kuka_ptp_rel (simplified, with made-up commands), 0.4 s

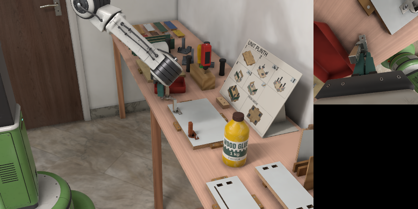R joints 43 54 -126 122 41 -85 -57, 631 154 17, 0 0 -100, -50 -87 0, 8. Torso joints 554. Camera 204 -1327 864, 23 83 -51, 96 -28 -3

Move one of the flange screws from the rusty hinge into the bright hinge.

PTP_REL {A1 -0.03, A2 -0.22, A3 -0.33, A4 -0.69, A5 -0.30, A6 0.55, A7 -0.19}
GRIP(0.3)
